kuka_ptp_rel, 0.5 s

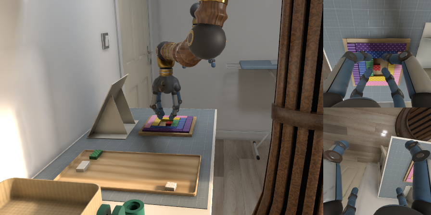R joints 44 78 -122 95 73 -60 -31, 635 -239 248, 0 0 -100, 0 100 0, 195, tips 0 -110 179, 109 0 179, 0 109 179, -109 0 179. L joints -76 -16 49 97 11 -87 -71, 462 171 81, 1 2 -100, 13 99 2, 46, tips 0 33 179, 32 0 179, 0 -33 179, -33 0 179. Torso joints 689. Base. Camera -464 1013 490, 72 -63 -29, -67 -74 -4

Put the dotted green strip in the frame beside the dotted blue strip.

R: PTP_REL {A1 0.00, A2 -0.01, A3 0.01, A4 -0.05, A5 0.04, A6 0.01, A7 -0.06}
L: PTP_REL {A1 3.50, A2 -8.15, A3 3.74, A4 1.47, A5 7.17, A6 2.56, A7 -7.67}
L: GRIP(45.7)
